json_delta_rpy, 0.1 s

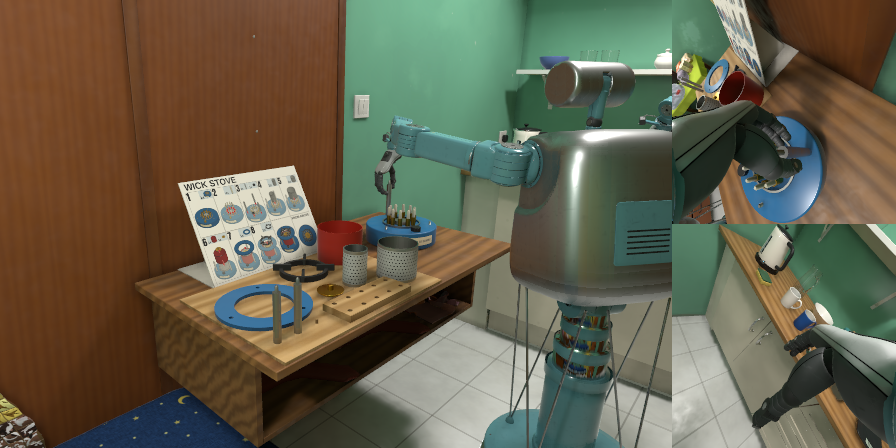R 424 -521 283, 0 0 -100, 88 -48 0, 96, tips 15 -12 123, 21 106 124, 4 106 125. L 603 386 169, 16 -27 -95, 49 -81 31, 32, tips 15 -23 125, 21 -71 125, 4 -70 126. Base. Camera -1010 933 538, 94 -21 -29, -21 -98 2

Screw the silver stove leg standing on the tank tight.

{"left": {"position": {"x": -0.4, "y": 0.0, "z": -0.4}, "rotation": {"roll": -0.7, "pitch": -0.7, "yaw": 9.6}, "grip": 0.23, "middle": {"middle_x": 0.0, "middle_y": 1.1, "middle_z": 0.0}}}
